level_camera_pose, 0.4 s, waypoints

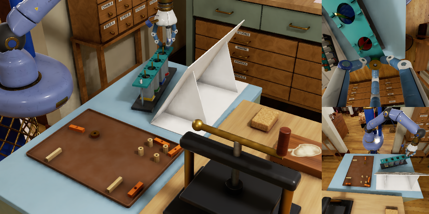R -3 731 1537, -1 100 0, -24 0 97, 26, tips 0 -21 147, 19 10 146, -17 10 146. Base. Camera 1660, -2 56 83, 100 3 0
R499683634499600500476500597026t500500500i500500500m500500500 B500500500

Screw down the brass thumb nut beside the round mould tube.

R499683635499600499561501579009t500512494i487493494m512493494
